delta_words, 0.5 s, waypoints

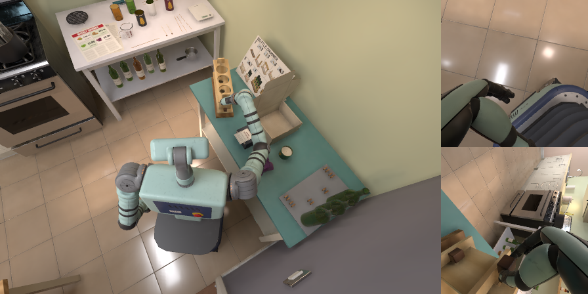R 76 1025 801, 2 74 67, -98 14 -12, 10, tips 12 24 104, 13 55 105, 5 38 53. L -368 1568 265, 78 62 6, 62 -78 -8, 81, tips 13 10 103, 18 -89 104, 3 -90 105. Base. Camera 2036, 4 90 43, 100 -4 0

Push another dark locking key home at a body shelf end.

R right 7 down 2 away 1 tipaway 0 close 10t501507498i501493498m500500500 L right 0t500500500i500500500m500500500 B500500500
